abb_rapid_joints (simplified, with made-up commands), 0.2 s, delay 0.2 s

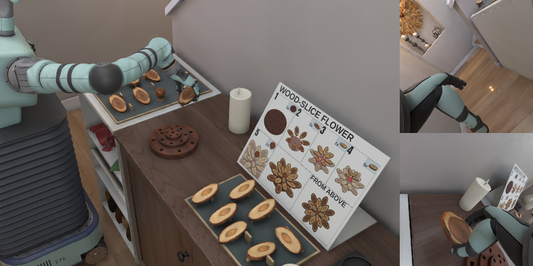R joints 99 87 -88 105 -139 90 -100, 576 -381 928, 10 17 -98, 54 -84 -9, 47, tips 13 8 104, 17 68 105, 3 68 105. L joints -52 31 53 134 101 -68 -4, 179 491 809, 0 0 -100, -100 0 0, 81, tips 13 10 103, 18 -89 104, 3 -90 105. Torso joints 164. Base. Camera -77 -1558 1816, 40 67 -62, 85 -52 -1
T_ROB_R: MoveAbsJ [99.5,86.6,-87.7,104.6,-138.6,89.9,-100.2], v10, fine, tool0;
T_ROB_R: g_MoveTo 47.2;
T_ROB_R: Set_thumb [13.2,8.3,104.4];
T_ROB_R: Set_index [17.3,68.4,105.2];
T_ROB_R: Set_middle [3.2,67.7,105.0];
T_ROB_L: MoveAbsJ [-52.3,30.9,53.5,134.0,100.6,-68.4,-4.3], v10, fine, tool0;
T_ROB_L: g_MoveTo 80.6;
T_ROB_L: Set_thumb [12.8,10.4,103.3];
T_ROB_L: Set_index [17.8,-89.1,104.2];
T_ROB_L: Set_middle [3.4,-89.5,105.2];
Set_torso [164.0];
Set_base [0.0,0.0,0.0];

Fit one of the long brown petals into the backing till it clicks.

T_ROB_R: MoveAbsJ [96.7,90.6,-86.7,102.7,-139.1,91.3,-89.7], v150, fine, tool0;
T_ROB_R: g_MoveTo 32.2;
T_ROB_R: Set_thumb [15.0,36.4,98.5];
T_ROB_R: Set_index [16.9,49.1,101.5];
T_ROB_R: Set_middle [3.6,57.7,103.0];
T_ROB_L: Set_thumb [12.7,10.3,103.3];
Set_base [0.1,0.1,0.0];
